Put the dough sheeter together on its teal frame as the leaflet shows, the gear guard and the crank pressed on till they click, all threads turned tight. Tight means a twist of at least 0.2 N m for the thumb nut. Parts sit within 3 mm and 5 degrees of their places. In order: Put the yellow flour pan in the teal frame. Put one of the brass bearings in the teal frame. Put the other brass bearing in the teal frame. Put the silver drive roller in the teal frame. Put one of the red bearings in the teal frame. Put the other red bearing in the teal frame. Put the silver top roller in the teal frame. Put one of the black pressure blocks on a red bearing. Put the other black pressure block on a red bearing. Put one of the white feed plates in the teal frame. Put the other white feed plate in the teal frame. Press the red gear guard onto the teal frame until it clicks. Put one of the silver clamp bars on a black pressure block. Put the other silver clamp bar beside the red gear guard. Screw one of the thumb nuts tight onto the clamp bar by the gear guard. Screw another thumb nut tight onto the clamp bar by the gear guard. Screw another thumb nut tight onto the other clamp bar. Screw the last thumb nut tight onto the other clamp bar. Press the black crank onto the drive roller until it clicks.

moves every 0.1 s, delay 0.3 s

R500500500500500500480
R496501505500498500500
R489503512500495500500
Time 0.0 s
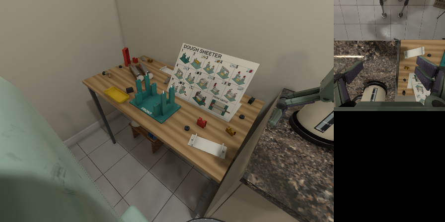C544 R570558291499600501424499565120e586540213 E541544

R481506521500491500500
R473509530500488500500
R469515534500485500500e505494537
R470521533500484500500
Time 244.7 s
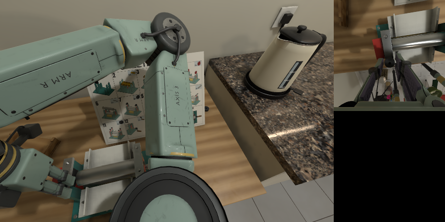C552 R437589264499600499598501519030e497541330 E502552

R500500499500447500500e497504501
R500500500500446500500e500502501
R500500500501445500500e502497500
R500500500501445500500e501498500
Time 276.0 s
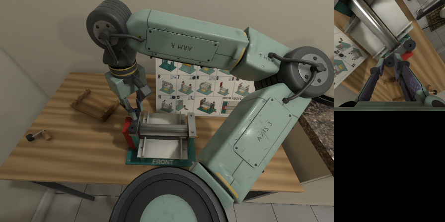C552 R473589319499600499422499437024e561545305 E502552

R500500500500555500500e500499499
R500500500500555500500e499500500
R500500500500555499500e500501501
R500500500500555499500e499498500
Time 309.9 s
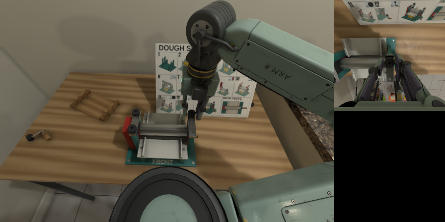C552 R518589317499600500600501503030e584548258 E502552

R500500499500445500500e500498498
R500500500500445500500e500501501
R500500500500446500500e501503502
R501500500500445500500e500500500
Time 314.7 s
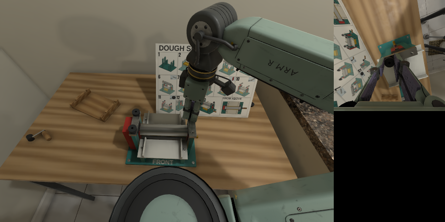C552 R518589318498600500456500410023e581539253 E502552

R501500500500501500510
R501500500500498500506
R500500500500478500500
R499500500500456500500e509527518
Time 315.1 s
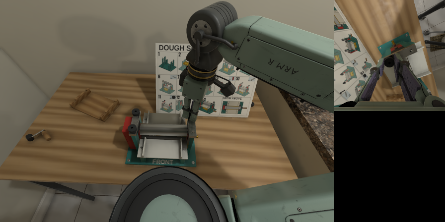C552 R518589318498600500452500412024e581538252 E502552

R500500500500446500500
R500500500500445500500e504516512
R499500500500446500500e500499502
R499500500500446500500e499496499
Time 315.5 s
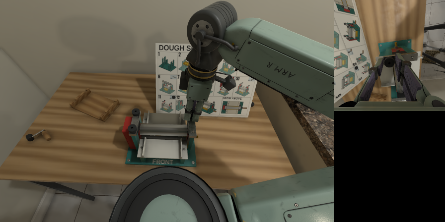C552 R518589317498600500494500400030e583544256 E502552

R500500500500445500500e500500500
R500500500500446500500e501503502
R500500500501446500500e500500499
R500500500501446500500e500499498
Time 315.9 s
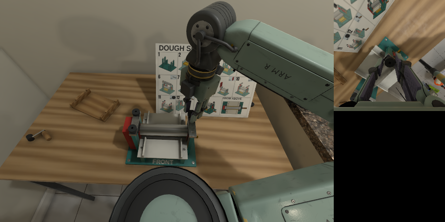C552 R518589318499600500570501429030e584548258 E502552

R500500499500445500500e500500500
R500500500500445500500e501502501
R500500500500446500500e500500500
R500500500500445500500e500498499
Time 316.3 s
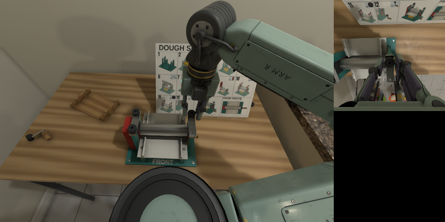C552 R518589318499600500600501503030e584548259 E502552

R500500500500445500500e500500500
R500500500500445500500e501502500
R500500500500446501500e500500499
R500500500500446501500e500499498
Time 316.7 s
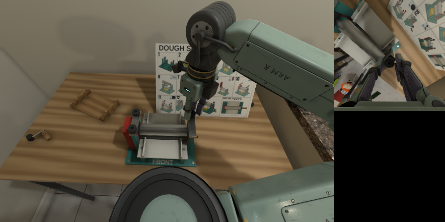C552 R518589317499600500564500577030e584548259 E502552

R501500500500446500500e500501501
R501500500500445500500e500502502
R500500500500446500500e500499500
R500500500500446500500e499497499
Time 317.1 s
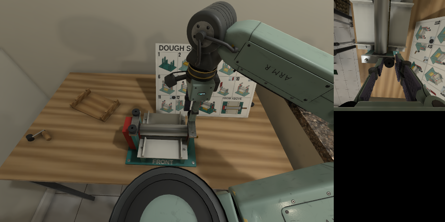C552 R518589317499600500487500599030e584549259 E502552

R500500500500446500500e501501500
R500500500500445500500e501502501
R500500500500445500500e501500499
R500500500500446500500e500499499
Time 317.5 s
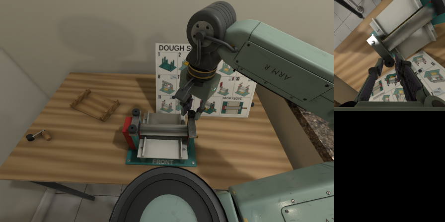C552 R518589317499600500418499557030e584548259 E502552

R500500500500445500500e501505503
R500500500500449500489
R500500501500468501500e503516510
R500500501500491500500
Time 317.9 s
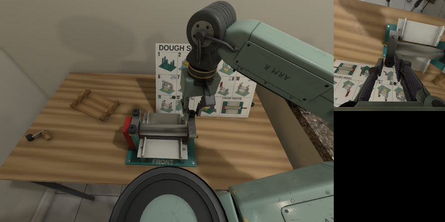C552 R518589317499600500403499477030e584549259 E502552

R500500500500521500500
R500500499500544500500e495475483
R500500499500553500500
R500500499499555499500e489465480
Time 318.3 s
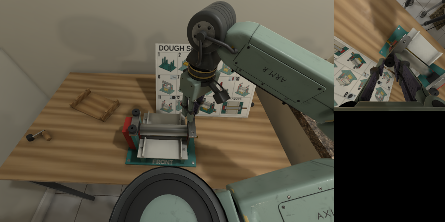C552 R518589318499600500415499447024e585554262 E502552

R499501500499554499500e493478489
R499501500500556500500e497492496
R499501500500554500500e499497498
R499501500500555500500e499497498
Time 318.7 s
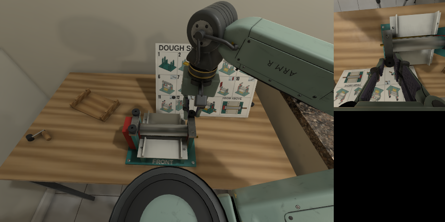C552 R518589318499600500403499523024e582541254 E502552

R499501500500555500500e500501500
R499500500500554500500e502505503
R499500500500554500500e501504503
R499501500499555500500e499499501
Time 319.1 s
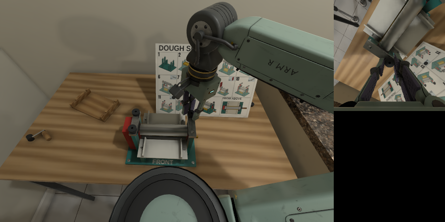C552 R518589317499600500452499588024e581539253 E502552

R499501500499554500500e498497500
R499501501500555500500e499499501
R500501501500554500500e500501501
R500501501500555500500e502505503
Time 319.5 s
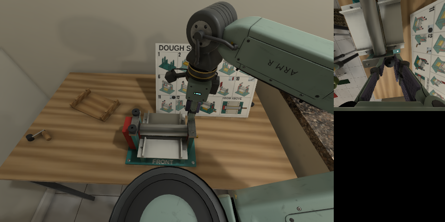C552 R518589317499600500533500594024e581539253 E502552

R500501501500556500500e501503502
R500501501500555500500e499498500
R500501500500554500500e500500499
R500501500499554500500e500501501
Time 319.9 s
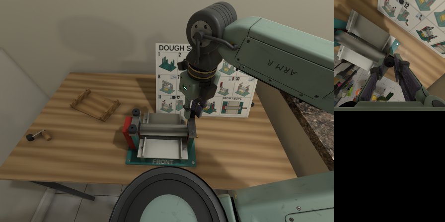C552 R518589317499600500592501539023e581540253 E502552

R500501500499554500500e499498500
R500501500500556500500e500501501
R500501500500555499500e501503502
R500501500499555499500e502503502
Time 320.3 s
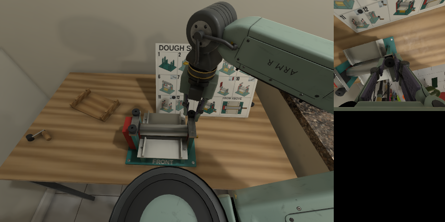C552 R518589317499600500591501459023e581539253 E502552

R500501500499554500500e500501502
R500501500500555500500e499498499
R500500500500553500500e499497498
R500500500499550500500e498495497
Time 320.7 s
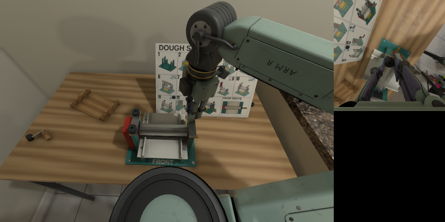C552 R518589318499600500529501404023e581540253 E502552

R500500500499531500500
R500500500500511500500
R500500500500502500500
Re502503502
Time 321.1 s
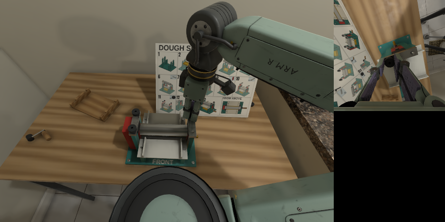C552 R518589318499600500456500410023e581538252 E502552

hold
hold
R500500500500501500510e501504502
R500500500500498500506e503509506
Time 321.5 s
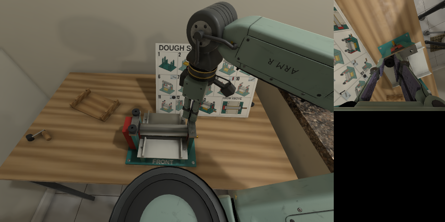C552 R518589318499600500452500412023e580538252 E502552

R500500500500478500500e507519512
R500501500500457500500
R499501500500447500500e507524515
R499500500500445500500e502510508
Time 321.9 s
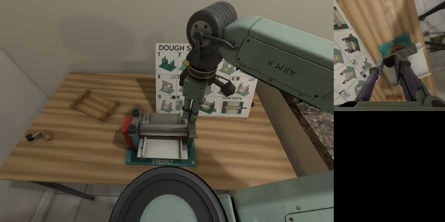C552 R518589318499600500457500410030e581540253 E502552

R500500500500446500500e500501501
R500500500500446500500e500501501
R500500500500445500500e501502501
R500500500500446500500e500498499
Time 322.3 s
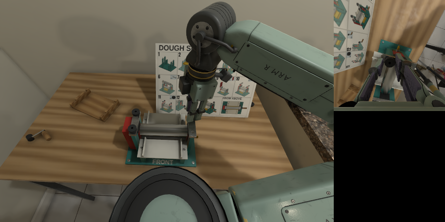C552 R518589318499600500534501406030e584548259 E502552

R500500499500445500500e500498498
R500500499500445500500e500501500
R500500500500446501500e500502501
R500500500500445501500e500499499
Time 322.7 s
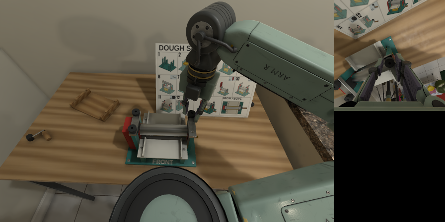C552 R518589318499600500593501463030e584548259 E502552

R500500500500444500500e500498499
R500500500501446500500e500501500
R500500500500445500500e501503501
R500500500500445500500e500500500
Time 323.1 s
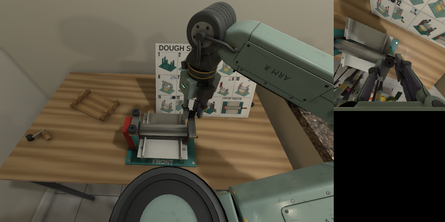C552 R518589317499600500590501543030e584549259 E502552

R500500500500446500500e500498498
R500500500500447500500e500499500
R500500500500446500500e501502501
R500500500500446501500e500500499
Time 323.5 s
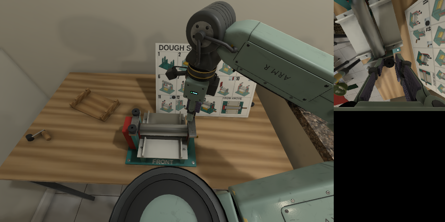C552 R518589317499600500528500596030e584549259 E502552

R500500500500445501500e500499498
R501500500500444500500e500501501
R500500500500446500500e500501502
R500500500500446500500e500499500
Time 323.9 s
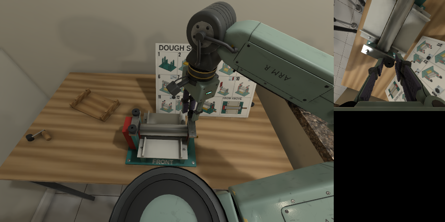C552 R518589317499600500448499585030e584549259 E502552

R500500500500445500500e500498499
R500500500500446500500e501505503
R500500501500445500500e502509506
R500500501500449500486e502509506
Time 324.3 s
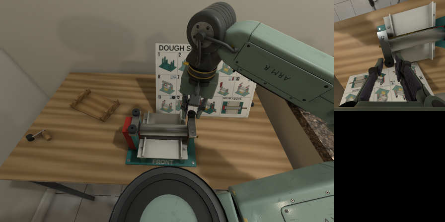C552 R518589317499600500402499519030e584549259 E502552

R500500500500467500500
R500500500500491500500
R500500500500519500500e498487491
R500500500500540500500
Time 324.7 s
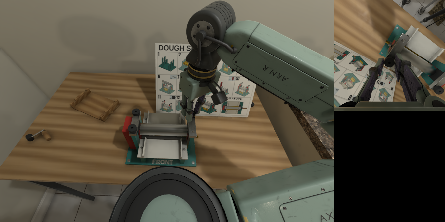C552 R518589317499600500416499445026e585552261 E502552

R500500500500550500491e492469481
R500500500500551500500
R500500500500550500500e494483490
R499500500500551500500e498496498
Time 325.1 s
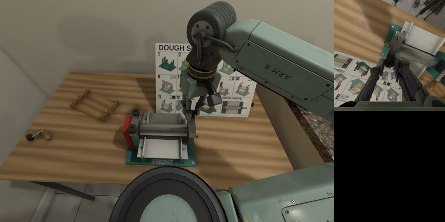C552 R518589318499600500402499478023e584548258 E502552

R499500500500551499500e500499500
R499500500500551499500e500499500
R500500500500550500500e500502502
R500500500499550500500e499497499
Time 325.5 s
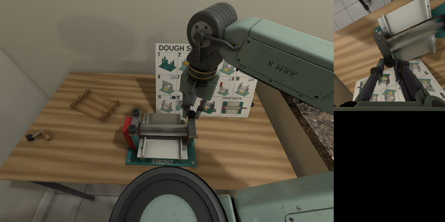C552 R518589317499600500415499553023e581540253 E502552

R499500500499551500500e498495499
R499500500500551500500e500500501
R500500500500550500500e500503503
R500500500499549500500e499500502
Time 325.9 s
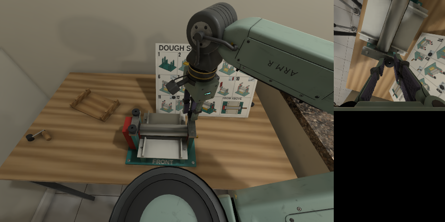C552 R518589317499600500475499597023e581539253 E502552

R500500500499551500500e499499501
R500500500500550500500e500502502
R500500500500551500500e501504503
R500500500499550500500e500501502
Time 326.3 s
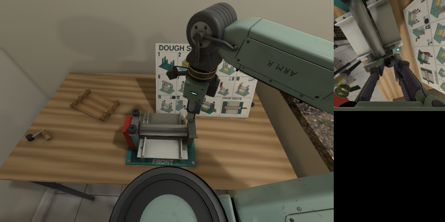C552 R518589317499600500550500587023e581539253 E502552

R500500500499550500500e499498501
R500500500500551500500e498497499
R500500500500552500500e498497499
R500500500500552500500e498498500
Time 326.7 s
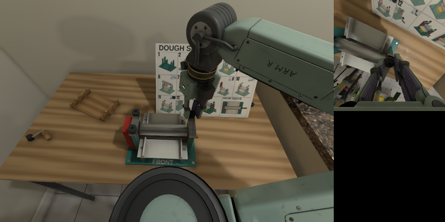C552 R518589317499600500596501528023e581540253 E502552

R500500500499551500500e500501502
R500500500499548500500e500501501
R500500499500529499500e500500501
R499500499500510500500
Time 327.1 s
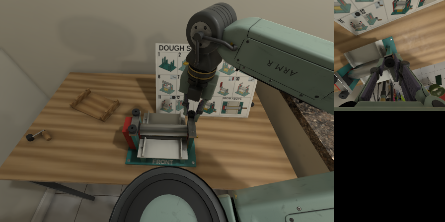C552 R518589318499600500588501453024e581539253 E502552

hold
hold
R499500500500501500512
hold
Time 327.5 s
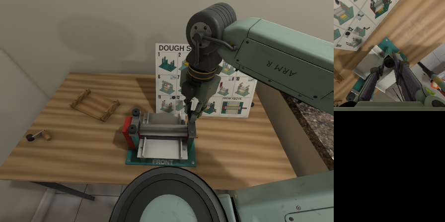C552 R518589318499600500567501426023e581540253 E502552

hold
hold
R500500499
hold
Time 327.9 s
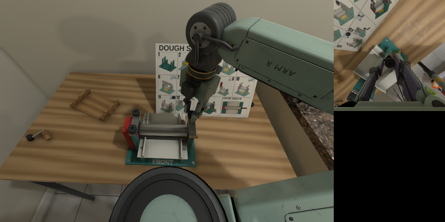C552 R518589318499600501566501425031e581540253 E502552

R500497500
R500491500
R500488500
R500488500
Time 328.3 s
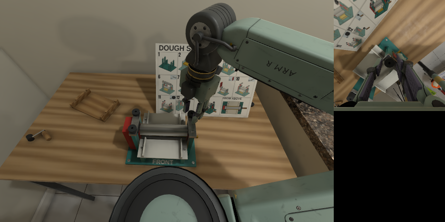C552 R518589317499600500566501425035e581540253 E502552

R500491500500488500500
R500495500500466500500
R500499501500450500500
R500501501500445500500e505518513
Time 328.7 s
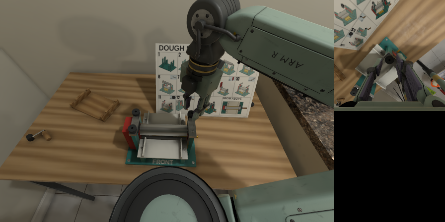C552 R518584317499600500568501427035e581538253 E502552

R500501500500445500500e500503503
R500500499500445500500e499498499
R503494501500456500500e500500500
R508485503500476500500
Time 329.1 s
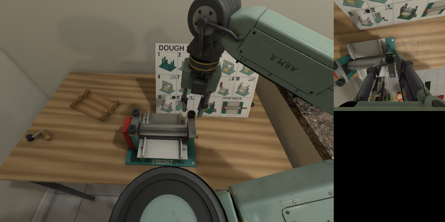C552 R518584318499600501600501491035e583546259 E502552

R517482505500486501500e500496491
R530486509501486501500e500494482
R540493512501483501500e501497477
R543501513501482501500e501500478
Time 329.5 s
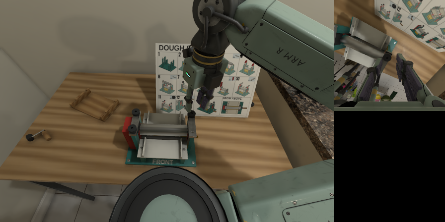C552 R521579318499600500590501544035e583546259 E502552

R545505513502481501500e501502481
R547508514502481500500e501501483
R548510514502482500500e502505489
R549511514501481501500e501503492
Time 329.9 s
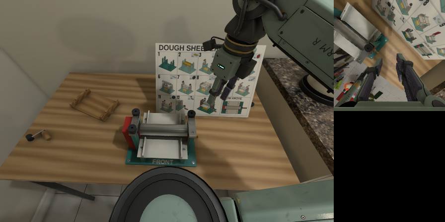C552 R538577323496600501575502566035e584545250 E502552

R548512514501481501500e502506497
R549512515502481501500e502506501
R549513516502481501500e501503505
R548513516501482501500e502507510
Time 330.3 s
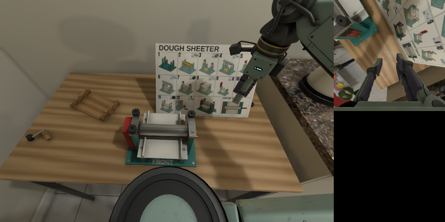C552 R559582329494600502553502585035e584547245 E502552

R546514516501482501500e501504515
R545515518501481501500e499500517
R545515519501481500500
R543517521501481501500
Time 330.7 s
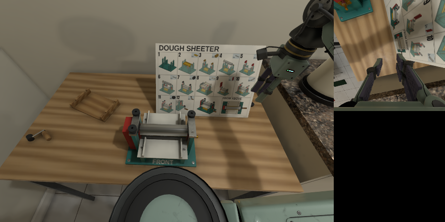C552 R581587336490599501527502596035e585550247 E502552

R538521523501481501500
R532525525501481501500
R521528527500481501500
R508533527500481501500
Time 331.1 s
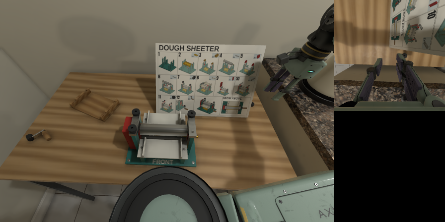C552 R600595344486599499498501600035e585553258 E502552

R498534525500483500500
R492534521500486500500
R491529515500490500500
R495520508501494500500
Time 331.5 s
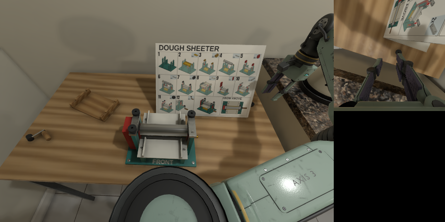C552 R607608355484599495470500595035e583560274 E502552

R498511503
R499506501
R499503500
R500502500
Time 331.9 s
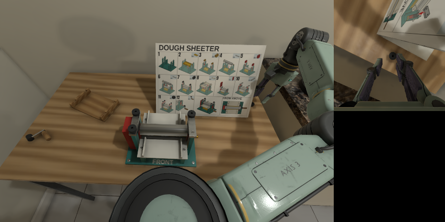C552 R605619360484599493458500591035e582566281 E502552

hold
hold
hold
hold
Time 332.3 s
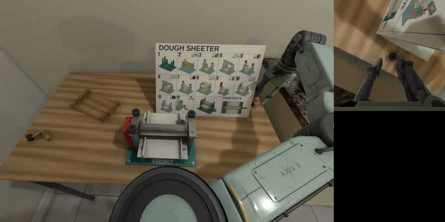C552 R605620360484599493458500591035e582567280 E502552

R497506502
R495513503500499500500
R495517504
R496516503500499499500
R497512502
R498508501500500500480
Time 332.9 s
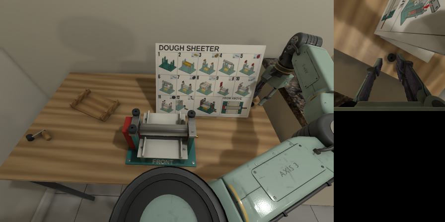C552 R603623361484599493457500590035e582569281 E502552

R499505500
R500503500
hold
hold
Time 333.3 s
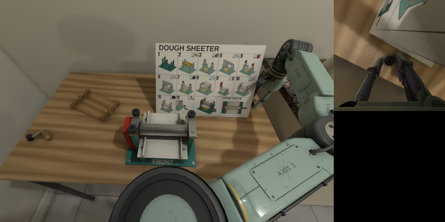C552 R602628362485599493457500590035e582571281 E502552

R500501500
hold
hold
R501490498500499500500
